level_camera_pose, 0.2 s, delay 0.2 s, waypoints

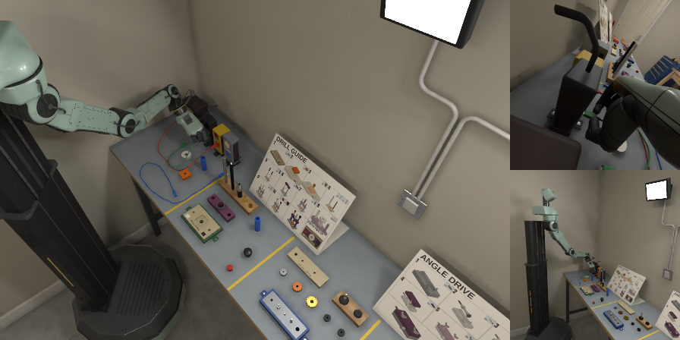R -254 1322 1279, 18 98 6, 58 -6 -81, 2, tips 23 40 129, 24 67 131, 8 55 75, -14 52 66. Base. Camera 1379, 0 77 64, 100 0 0
R436831570518598506558494419002t500500500i500500500m500500500r500500500 B500500500

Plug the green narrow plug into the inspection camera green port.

R437831571518598506558494419000t502512495i503488493m500500501r500500501 B499500500
